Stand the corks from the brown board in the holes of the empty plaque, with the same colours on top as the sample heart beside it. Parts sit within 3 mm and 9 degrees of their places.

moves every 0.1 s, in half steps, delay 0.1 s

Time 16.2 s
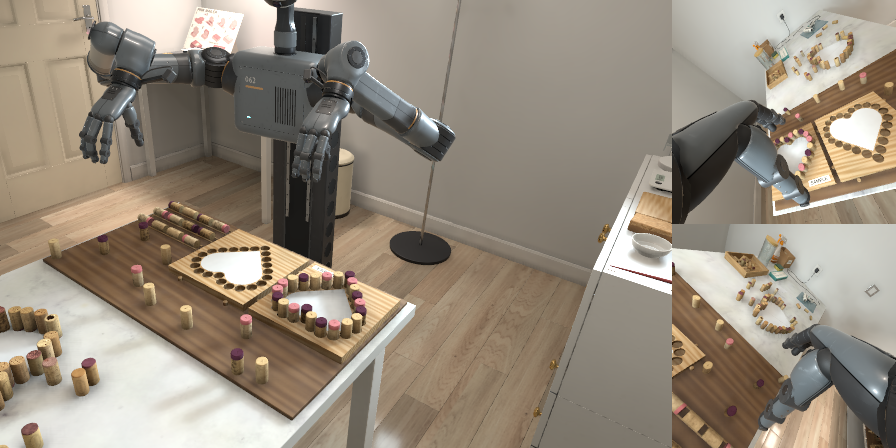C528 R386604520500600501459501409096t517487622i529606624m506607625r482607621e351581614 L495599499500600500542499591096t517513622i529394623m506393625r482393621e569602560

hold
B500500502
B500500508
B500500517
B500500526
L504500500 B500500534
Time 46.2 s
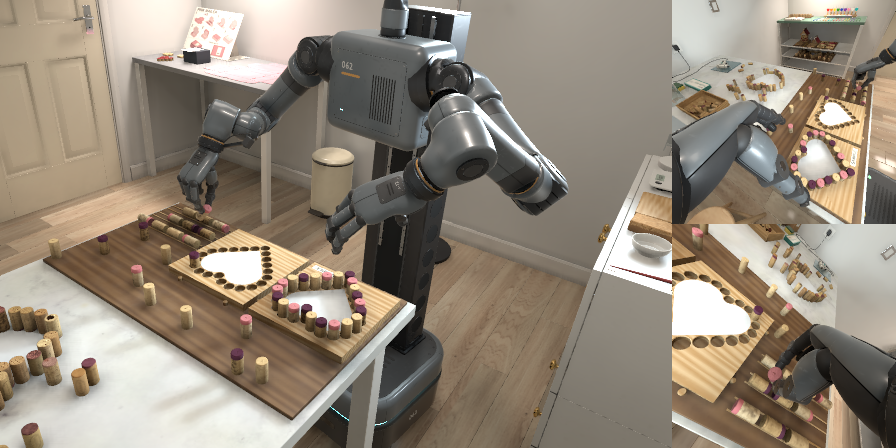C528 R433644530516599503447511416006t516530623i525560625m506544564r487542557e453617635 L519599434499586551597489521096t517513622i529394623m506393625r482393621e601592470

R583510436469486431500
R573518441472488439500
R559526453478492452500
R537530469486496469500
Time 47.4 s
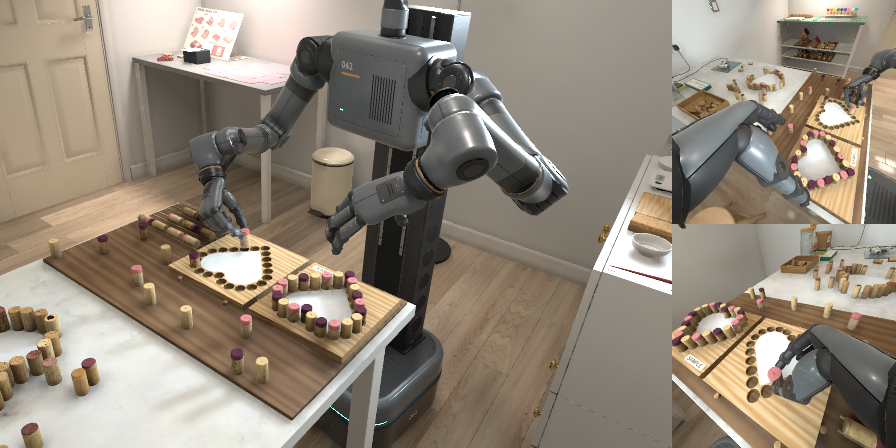C528 R452650515563577487463515408006t517529624i525560625m506544566r487542559e461625627 L519599434499586551597489521096t517513622i529394623m506393625r482393621e601592470

R496510500
R498510500502500502500
R500514502
R500514502
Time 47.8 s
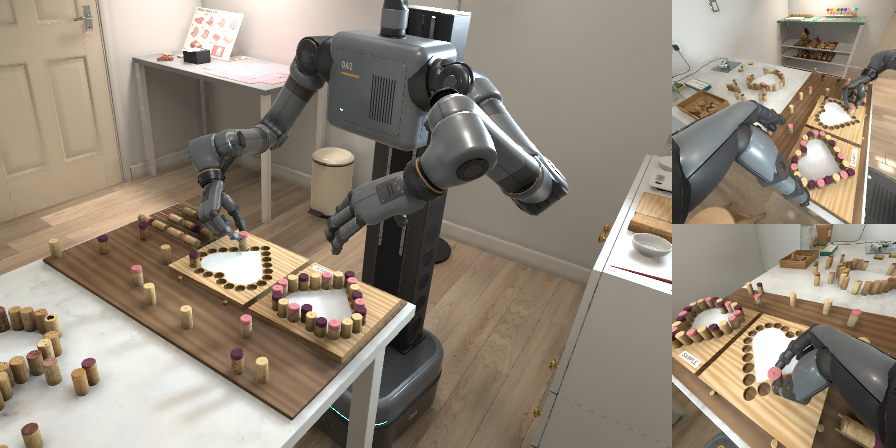C528 R452653515562578489463517409006t517529624i525560625m506544567r487542560e460624627 L519599434499586551597489521096t517513622i529394623m506393625r482393621e601592470

R500514500
R500512500
hold
hold
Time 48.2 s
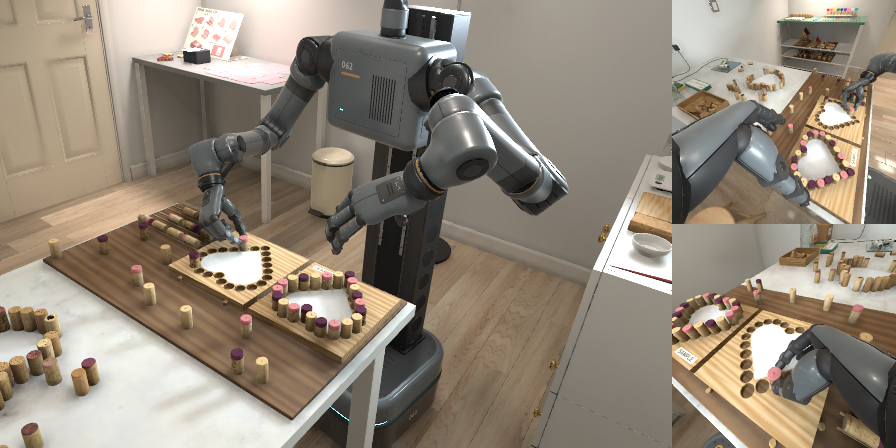C528 R452655515562578489463517409006t517529624i525560625m506544567r487542560e461625627 L519599434499586551597489521096t517513622i529394623m506393625r482393621e601592470

hold
Rt501503499i500497499
R500498500t500499500i500499500
Ri500501500
R498498500t500498500i500502500
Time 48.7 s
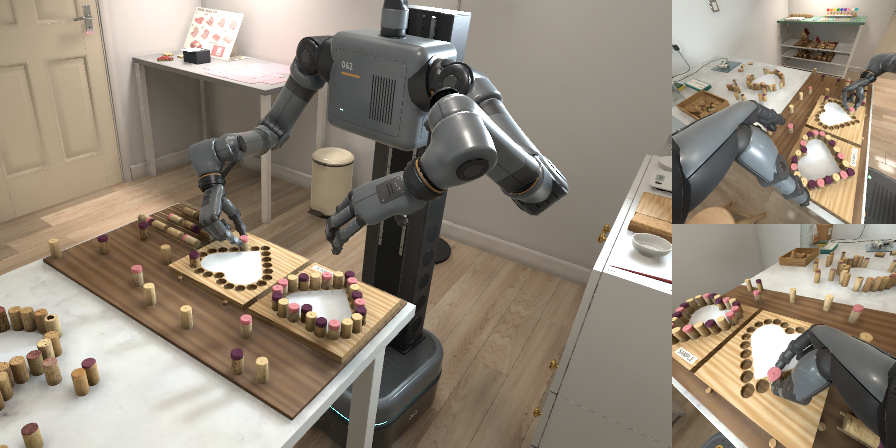C528 R452655515562578489463517409008t516528624i525561625m506544567r487542560e461625627 L519599434499586551597489521096t517513622i529394623m506393625r482393621e601592470

R498496500t500498500i500503500
R500494500t500497500i500503500
R500484500t500495500i500507500m500500503r500499503
R498476502t501500500i500503500m500500505r500499505
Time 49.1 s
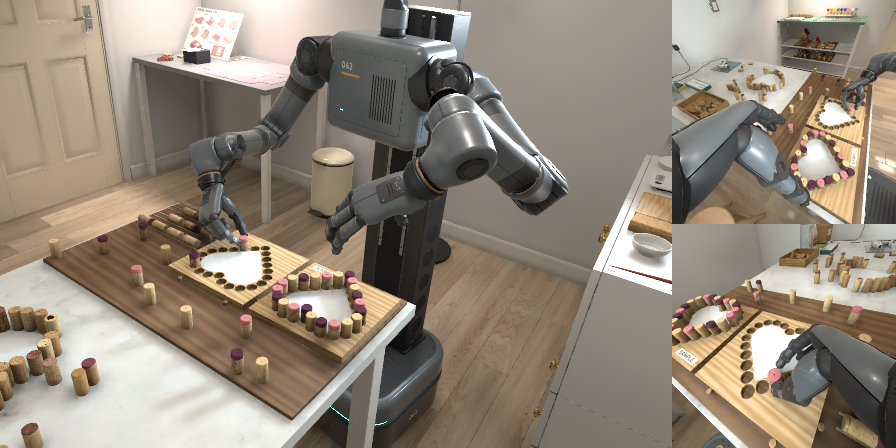C528 R452653515562578489463517409013t516525624i525565625m506544567r487541560e460624627 L519599434499586551597489521096t517513622i529394623m506393625r482393621e601592470

R487476512500504500500t500497500i500506500m500500506r500499505
R471480524500506500500t500498500m500500505r500500504
R447486543500512502500
R425496560500516504500i500501500m500500502
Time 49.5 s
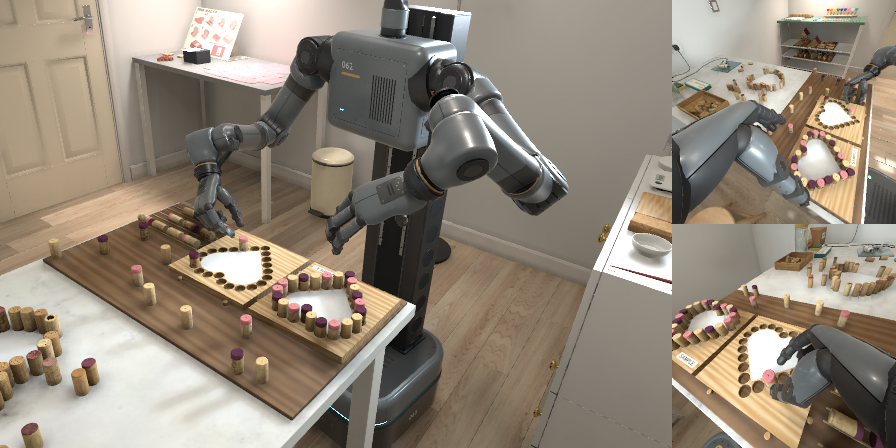C528 R445649520561578486458517411018t516522624i526571625m506544574r487541566e459623631 L520599434499586551597489521096t517513622i529394623m506393625r482393621e601592470

R412500569500518504500r500500501
R406500572500520504500
R406500572500520504500
R408500572500520504500
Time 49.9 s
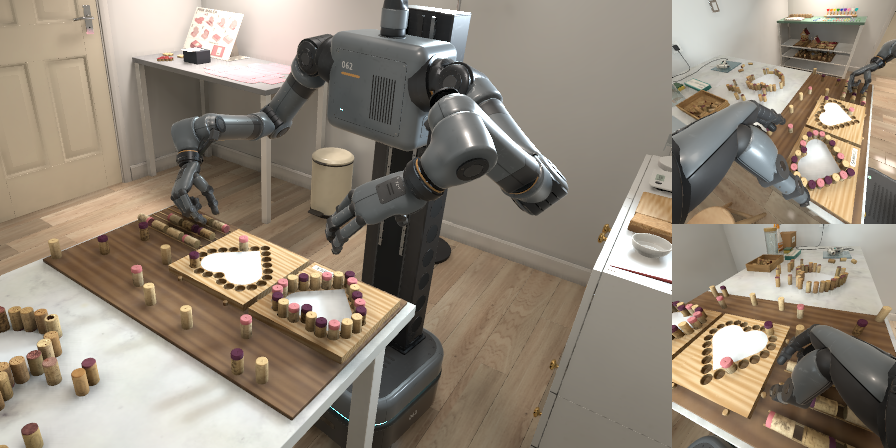C528 R425649536555580478445515418019t516522624i526571625m506544575r487541567e460618641 L519599434499586551597489521096t517513622i529394623m506393625r482393621e601592470

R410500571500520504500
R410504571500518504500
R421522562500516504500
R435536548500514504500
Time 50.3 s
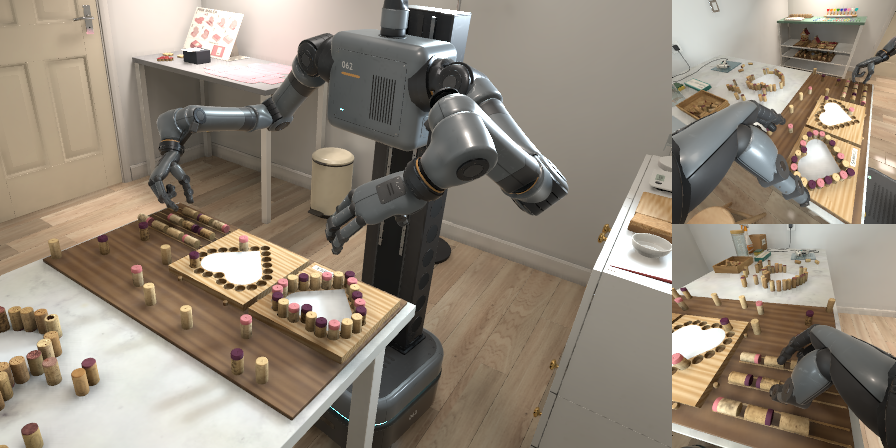C528 R406651550549582470434513426019t516522624i526571625m506544575r487541567e461615646 L519599434499586551597489521096t517513622i529394623m506393625r482393621e601592470

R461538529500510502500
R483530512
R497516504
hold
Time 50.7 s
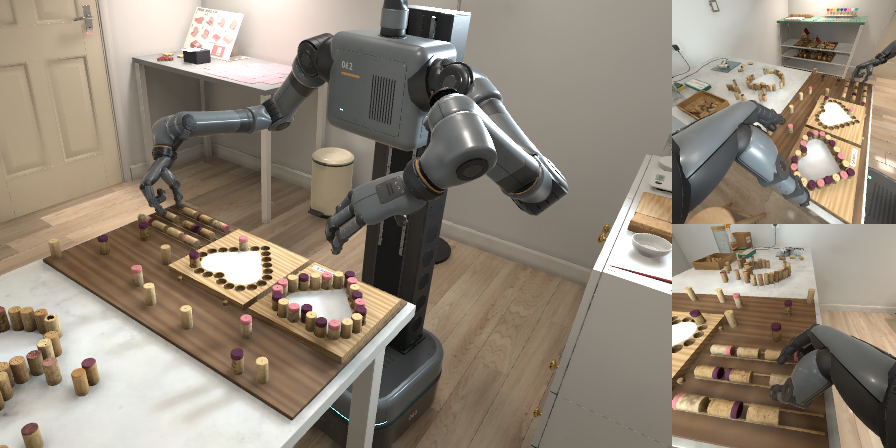C528 R400657554548582468431513429019t516522624i526571625m506544575r487541567e462616646 L519599434499586551597489521096t517513622i529394623m506393625r482393621e601592470

hold
hold
R470496520
R444494539
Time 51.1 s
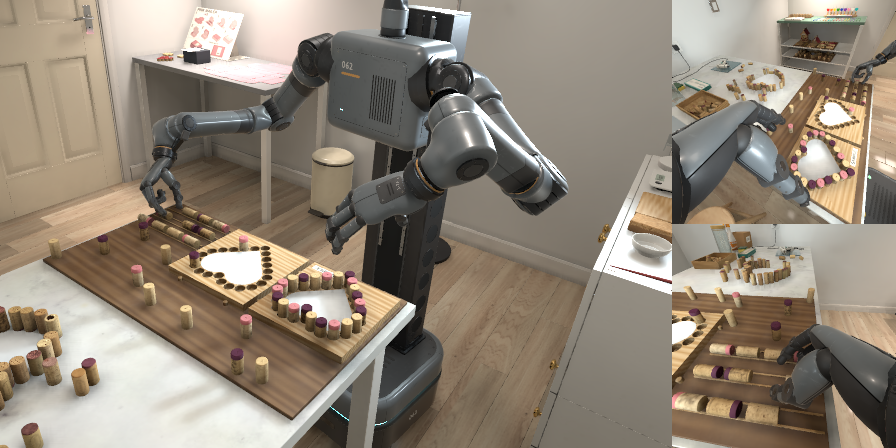C528 R398657556547582468431513429019t516522624i526571625m506544575r487541567e461615646 L520599434499586551597489521096t517513622i529394623m506393625r482393621e601592470

R450498534
R472504519
R489504509
hold
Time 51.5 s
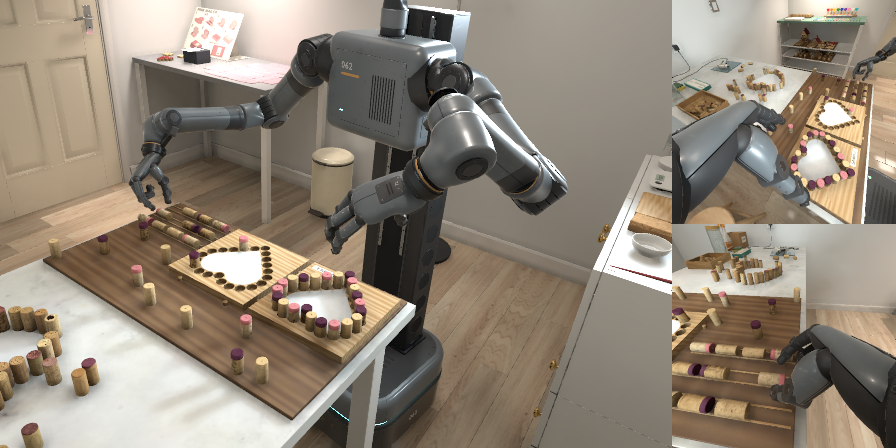C528 R390657561548582468431513429019t516522624i526571625m506544575r487541567e457614645 L519599434499586551597489521096t517513622i529394623m506393625r482393621e601592470

hold
hold
R498506500
R498514500t501503500i500497500
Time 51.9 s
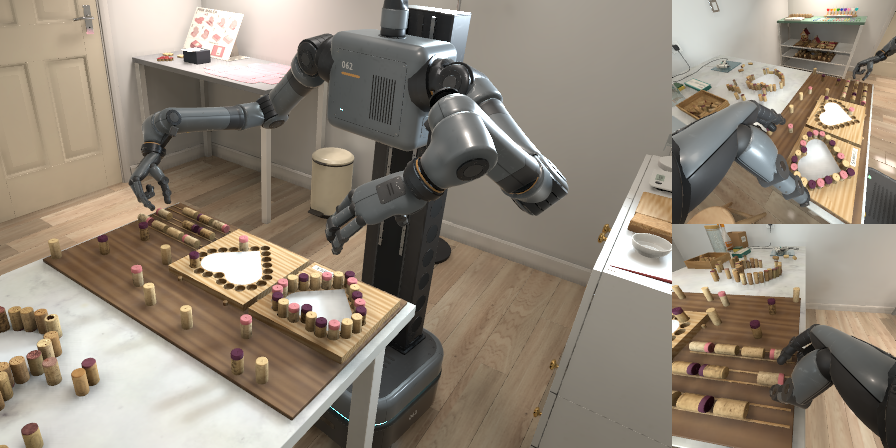C528 R390657561547582468431513429019t516522624i526571625m506544575r487541567e457614645 L519599434499586551597489521096t517513622i529394623m506393625r482393621e601592470

R500520498t500505500i499494500
R500520498t500505500
R500516500t500505500i500494500
R500512502t500504500i499494500
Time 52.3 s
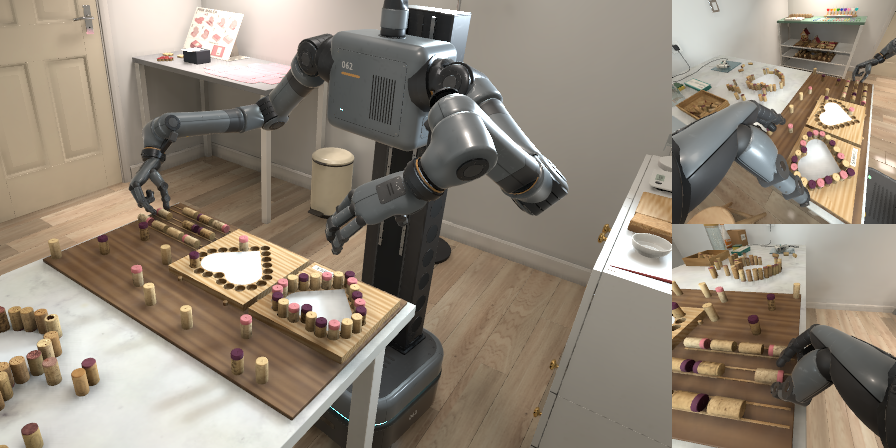C528 R390661561547582468431513429011t517527624i525565625m506544575r487541567e458615644 L519599434499586551597489521096t517513622i529394623m506393625r482393621e601592470

R500508502t500504500i499494500
Rt500499500i500498500
Rt500504499i499495498m500500499
Rt500508498i499492497m500500497r500500497 L500500500
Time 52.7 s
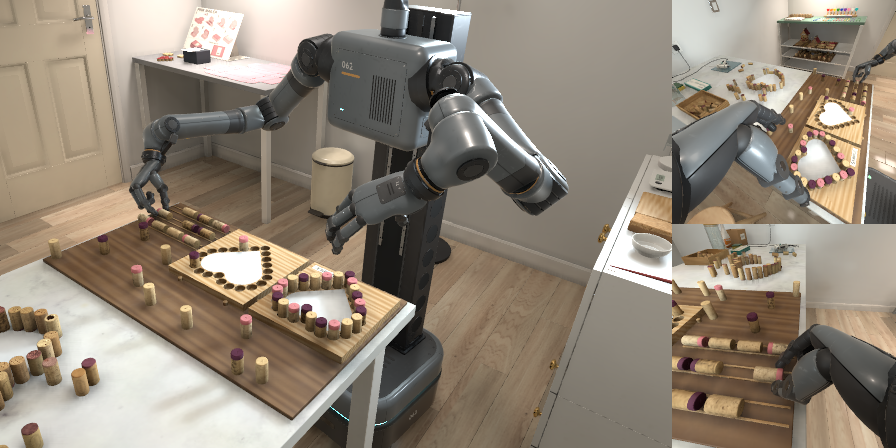C528 R390662561547582468430513429008t517528624i525562625m506544575r487541567e458615644 L520599434499586551597489521096t517513622i529394623m506393625r482393621e601592470

R502498500t501511497i499490496
R504486498502500502500m500500497r500500497
R505466491503500506500t502511497i499490497m500500497r500500497
R515438476504496514500m500500497r500500497
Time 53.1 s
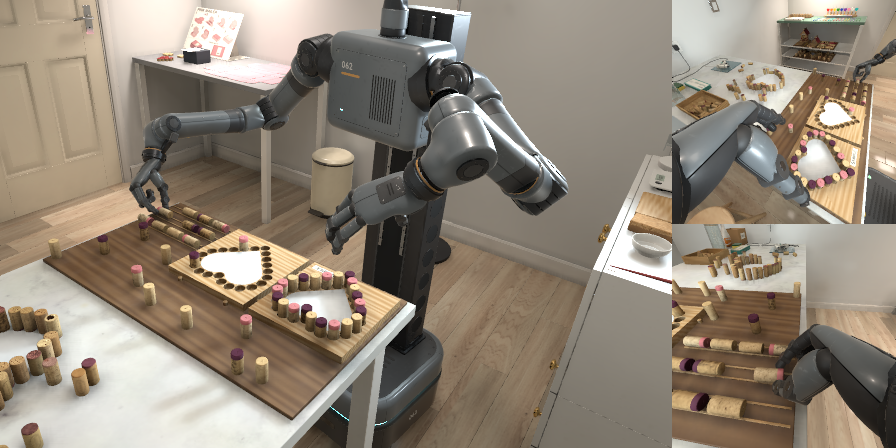C528 R391659560546583469430512429006t516529623i525561625m506544571r487541563e458614645 L519599434499586551597489521096t517513622i529394623m506393625r482393621e601592470

R529416458507492523500m500500497r500500497
R541408441512490533500e495490507
R550410429513488539500m500500497r500500497
R553430425513488541500
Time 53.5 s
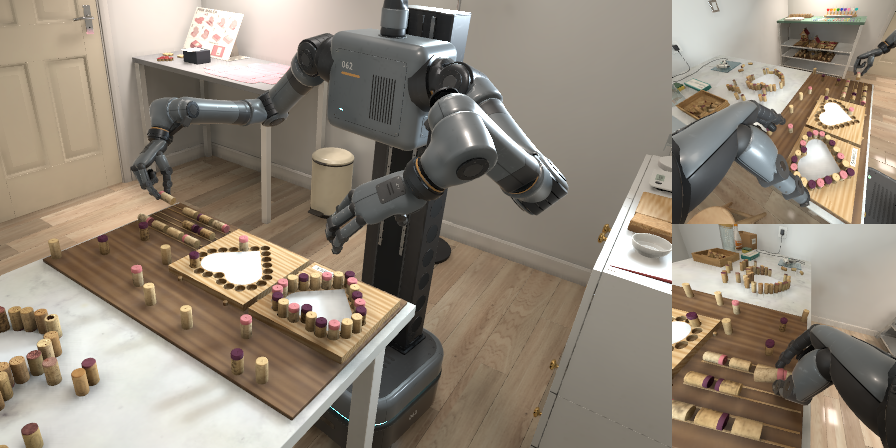C528 R398640549527594479434502425006t516530623i525561625m506544568r487541560e456612646 L520599434499586551597489521096t517513622i529394623m506393625r482393621e601592470

R553454425513488541500
R551476425513488541500m500500497r500501498
R551490425513488541500
R555498425513488541500
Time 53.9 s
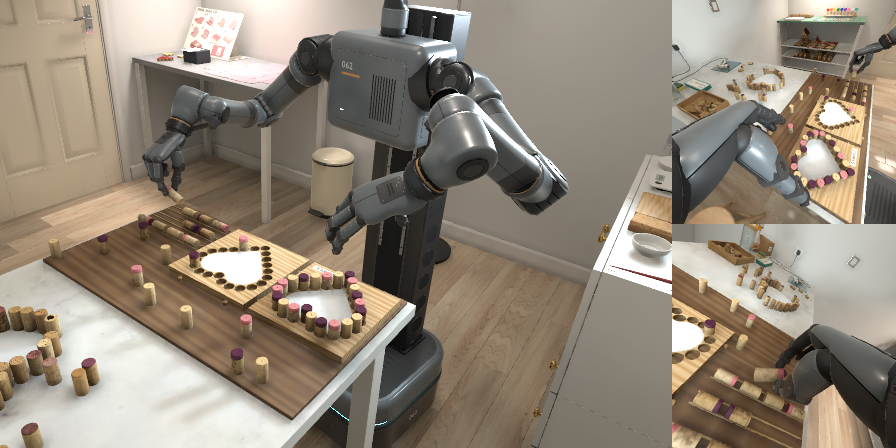C528 R409634532498600490442491419006t516530623i525561625m506544564r487541557e451613639 L519599434499586551597489521096t517513622i529394623m506393625r482393621e601592470

R556498427513488541500t503510498m500501499r500502499
R554500427513488543500
R554500427515486542500
R555500425515486540500
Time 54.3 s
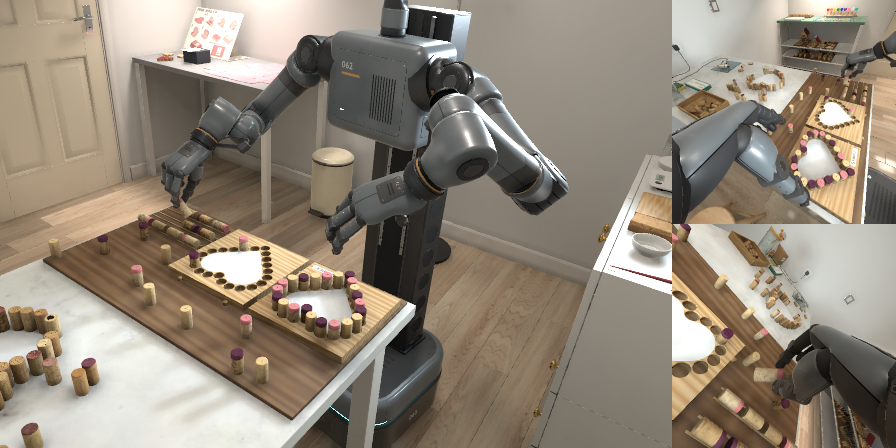C528 R420634517467594500455484412007t516530623i525561625m506545563r486543556e447616625 L520599434499586550597489521096t517513622i529394623m506393625r482393621e601592470

R555502425513488541500
R554504427513488541500
R554506429513486541500
R554514429513486541500
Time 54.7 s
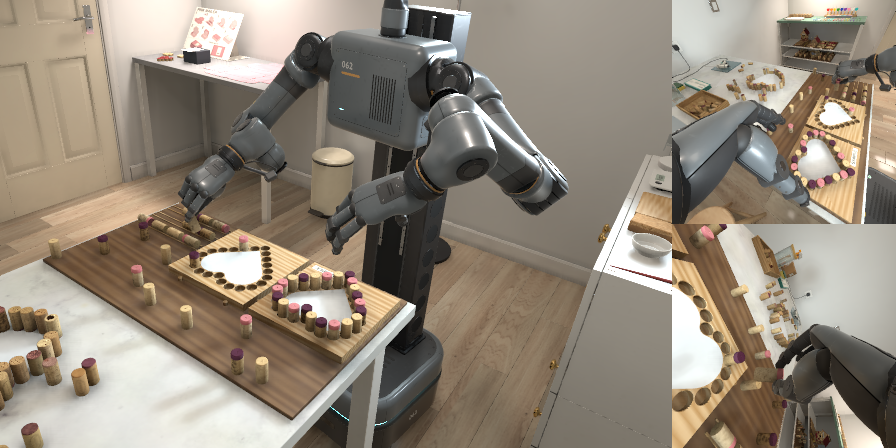C528 R431634501439579504469481407007t516530623i525561625m506545563r486543556e446618606 L520599434499586550597489521096t517513622i529394623m506393625r482393621e601592470

R552528431513488541500
R547550438512490535500
R536564451509492527500
R523556471506494517500e513502470
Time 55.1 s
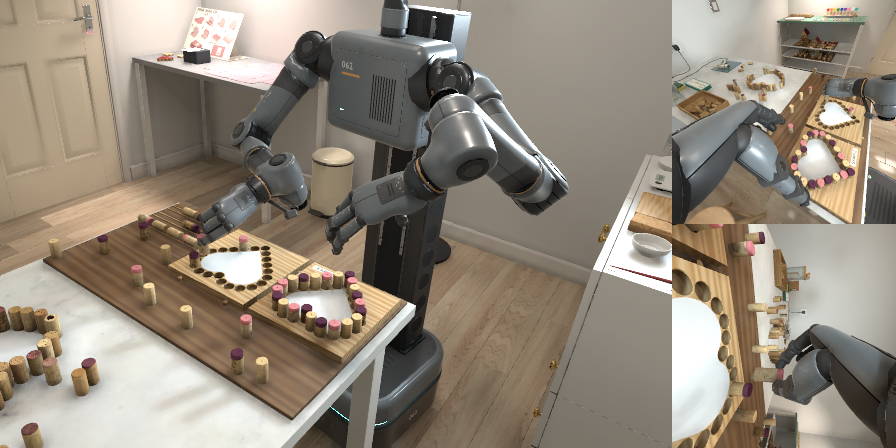C528 R440643487420560506481484403007t516530623i525561625m506545563r486543556e450619591 L520599434499586551597489521096t517513622i529394623m506393625r482393621e601592470

R509538489
R500520498500498500500
hold
R500500502
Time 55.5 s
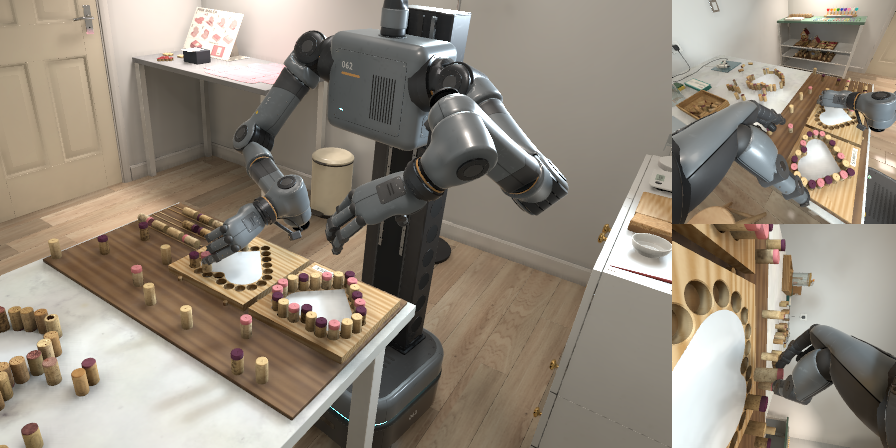C528 R441648485418557505483484403007t516530623i525561625m506545563r486543556e451619589 L520599434499586550597489521096t517513622i529394623m506393625r482393621e601592470

R502498500
R500500500
R500504502494500501500
R501510506490500501500t504511497i499489496
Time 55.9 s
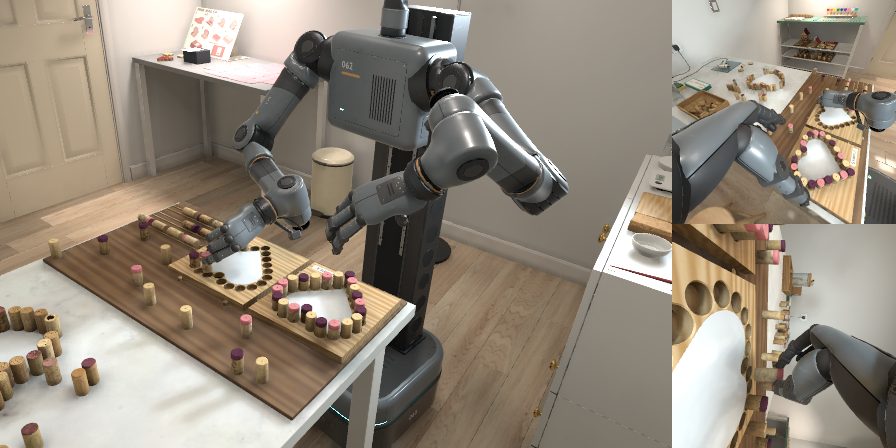C528 R441649486418557504483483403007t516530623i525561625m506545563r486543556e451620590 L520599434499586551597489521096t517513622i529394623m506393625r482393621e601592470

R500514504492500501500
R498514502
R498512500
R500514500
